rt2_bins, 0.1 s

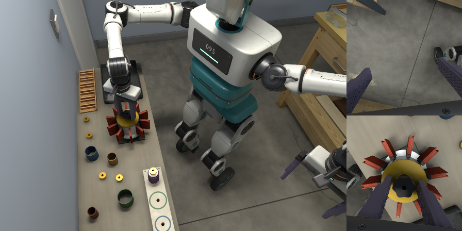R 487 -88 986, 0 0 -100, 50 -86 0, 50. L 275 549 1127, 0 0 -100, 0 -100 0, 128. Base. Camera 739 494 1812, -39 -45 -80, -79 62 4

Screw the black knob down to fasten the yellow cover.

0 128 128 128 128 128 129 235 128 128 128 128 128 128 0 128 128 128
